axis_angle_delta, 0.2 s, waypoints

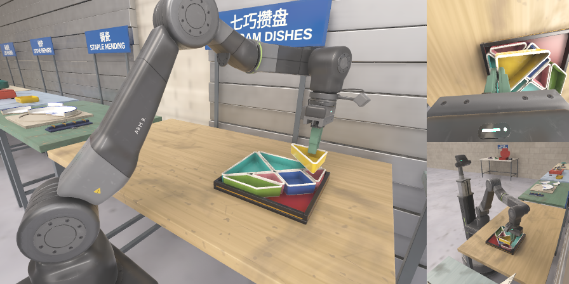R 575 -313 94, -8 1 -100, -100 5 8, 4. Base. Camera -52 -435 320, 76 56 -34, 60 -80 0

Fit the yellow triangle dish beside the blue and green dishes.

position: -1.2 -0.4 0.0; rotation: -0.02 0.01 -1.00 9.0; gripper: 0.0
